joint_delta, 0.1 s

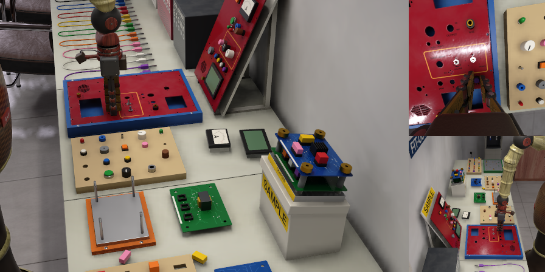R joints -29 44 21 108 0 6 20, 436 227 874, 0 0 -100, 17 -99 0, 15. Torso joints 413. Base. Camera 736 -1279 1744, -2 84 -54, 100 3 1

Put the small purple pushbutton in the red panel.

R499494501506499496502485
